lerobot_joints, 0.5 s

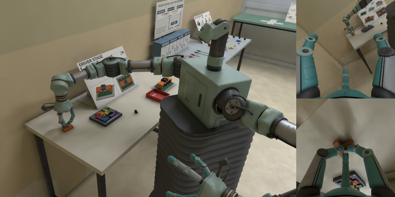R joints 84 35 -93 48 -119 97 -77, 634 -367 36, 0 0 -100, -49 -87 0, 12, tips 0 -13 147, 12 7 147, -12 7 147. L joints 37 106 -64 118 1 62 128, 350 325 267, 42 -91 -7, -91 -42 -1, 142, tips 0 82 147, 71 -41 147, -71 -41 147. Torso joints 329. Base. Camera 671 782 849, -35 -78 -51, -92 38 4
{"right_j1.pos": 83.7, "right_j2.pos": 34.7, "right_j3.pos": -93.3, "right_j4.pos": 47.6, "right_j5.pos": -119.1, "right_j6.pos": 97.2, "right_j7.pos": -77.5, "right_grip.pos": 8, "right_thumb_x.pos": 0.0, "right_thumb_y.pos": -13.3, "right_thumb_z.pos": 146.8, "right_index_x.pos": 12.1, "right_index_y.pos": 6.8, "right_index_z.pos": 147.1, "right_middle_x.pos": -12.3, "right_middle_y.pos": 7.1, "right_middle_z.pos": 146.6, "left_j1.pos": 36.7, "left_j2.pos": 106.0, "left_j3.pos": -64.2, "left_j4.pos": 118.3, "left_j5.pos": 1.0, "left_j6.pos": 62.3, "left_j7.pos": 128.5, "left_grip.pos": 100, "left_thumb_x.pos": 0.0, "left_thumb_y.pos": 82.0, "left_thumb_z.pos": 146.6, "left_index_x.pos": 71.1, "left_index_y.pos": -41.1, "left_index_z.pos": 146.5, "left_middle_x.pos": -71.1, "left_middle_y.pos": -41.0, "left_middle_z.pos": 146.5, "t1.pos": 328.6, "forward.pos": 0.0, "left.pos": 0.0, "turn_left.pos": 0.0}

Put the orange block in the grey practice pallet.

{"right_j1.pos": 83.9, "right_j2.pos": 34.8, "right_j3.pos": -93.3, "right_j4.pos": 47.7, "right_j5.pos": -119.1, "right_j6.pos": 97.4, "right_j7.pos": -77.6, "right_grip.pos": 0, "right_thumb_x.pos": 0.0, "right_thumb_y.pos": -5.9, "right_thumb_z.pos": 143.0, "right_index_x.pos": 2.3, "right_index_y.pos": 1.3, "right_index_z.pos": 141.9, "right_middle_x.pos": -3.0, "right_middle_y.pos": 2.3, "right_middle_z.pos": 141.9, "left_j1.pos": 36.8, "left_j2.pos": 106.0, "left_j3.pos": -64.2, "left_j4.pos": 118.3, "left_j5.pos": 1.0, "left_j6.pos": 62.3, "left_j7.pos": 128.5, "left_grip.pos": 100, "left_thumb_x.pos": 0.0, "left_thumb_y.pos": 82.0, "left_thumb_z.pos": 146.6, "left_index_x.pos": 71.1, "left_index_y.pos": -41.1, "left_index_z.pos": 146.5, "left_middle_x.pos": -71.1, "left_middle_y.pos": -41.1, "left_middle_z.pos": 146.5, "t1.pos": 328.6, "forward.pos": 0.0, "left.pos": 0.0, "turn_left.pos": 0.0}
